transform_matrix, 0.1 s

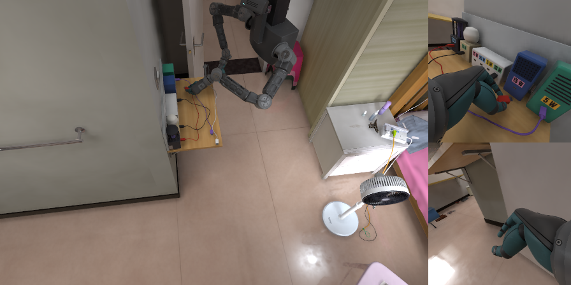R 300 -122 546, 6 74 -67, 100 -8 0, 14, tips 15 27 124, 15 68 126, 6 43 74, -10 40 66. L 683 64 856, 39 -64 -67, -85 -52 0, 7, tips 15 -31 124, 16 -61 126, 6 -44 66, -10 -42 58. Base. Camera 1180 1245 2357, -26 -43 -87, -87 49 1
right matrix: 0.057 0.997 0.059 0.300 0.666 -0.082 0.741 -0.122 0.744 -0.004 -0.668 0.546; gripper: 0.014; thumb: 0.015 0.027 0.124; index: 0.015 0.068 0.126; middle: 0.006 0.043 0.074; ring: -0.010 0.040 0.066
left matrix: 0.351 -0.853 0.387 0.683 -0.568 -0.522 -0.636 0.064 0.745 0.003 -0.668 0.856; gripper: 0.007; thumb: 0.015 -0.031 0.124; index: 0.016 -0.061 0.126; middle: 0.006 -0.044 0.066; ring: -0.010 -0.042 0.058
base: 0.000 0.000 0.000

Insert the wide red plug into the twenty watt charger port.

right matrix: 0.057 0.997 0.059 0.301 0.666 -0.082 0.742 -0.121 0.744 -0.003 -0.668 0.546; thumb: 0.016 0.026 0.124; middle: 0.006 0.044 0.074
left matrix: 0.440 -0.755 0.486 0.686 -0.502 -0.655 -0.564 0.077 0.744 0.004 -0.668 0.862; gripper: 0.000; thumb: 0.015 -0.036 0.123; index: 0.016 -0.056 0.124
